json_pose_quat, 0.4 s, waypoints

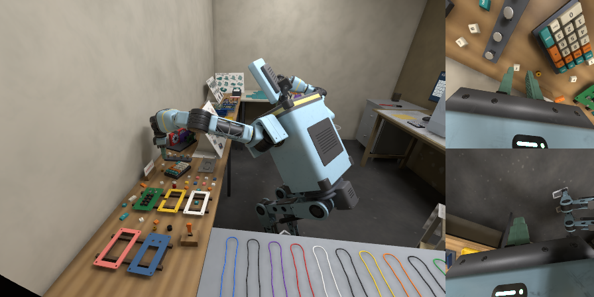R 461 -412 192, -1 -1 -100, -98 22 1, 0. L 554 572 72, -2 0 -100, -86 50 2, 26. Base. Camera -435 1009 645, 66 -60 -46, -68 -74 -1
{"right": {"position": [0.461, -0.412, 0.192], "rotation": [0.005, 0.625, -0.781, -0.001], "gripper": 0.000}, "left": {"position": [0.554, 0.572, 0.072], "rotation": [0.007, 0.499, -0.867, -0.006], "gripper": 0.026}, "base": [0.000, 0.000, 0.000]}

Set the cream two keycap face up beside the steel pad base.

{"right": {"position": [0.461, -0.412, 0.193], "rotation": [0.000, 0.625, -0.781, -0.002]}, "left": {"position": [0.565, 0.585, 0.044], "rotation": [0.001, 0.527, -0.850, -0.003]}}
